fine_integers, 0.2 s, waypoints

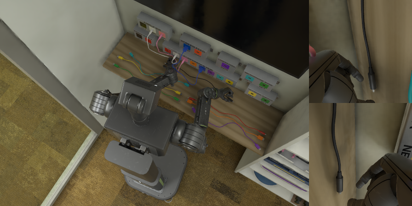R 479 -334 902, -14 -77 -63, 98 -18 0, 11, tips 12 23 104, 13 56 105, 5 37 63, -8 34 55, -18 33 50. L 568 108 888, 26 74 -62, -89 43 13, 21, tips 12 -16 105, 13 -63 105, 5 -36 62, -8 -34 56, -18 -33 50. Base. Camera -195 -247 2504, 28 19 -94, 38 -92 -7
47931,-33421,90192,18584,15542,-8885,1092,1236,2270,10432,1251,5564,10548,513,3680,6252,-831,3362,5536,-1805,3282,4985,56777,10817,88815,-11874,20248,7319,2084,1225,-1607,10450,1285,-6287,10528,479,-3614,6190,-847,-3367,5571,-1832,-3272,5009,0,0,0

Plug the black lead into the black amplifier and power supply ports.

47891,-33416,90204,18585,15541,-8885,1086,1240,2263,10434,1232,5615,10554,514,3675,6281,-832,3363,5519,-1786,3283,4991,56553,10868,87536,-11991,20298,7550,2118,1214,-1563,10473,1221,-6287,10528,472,-3617,6203,-848,-3369,5624,-1815,-3273,5019,0,-1,-1
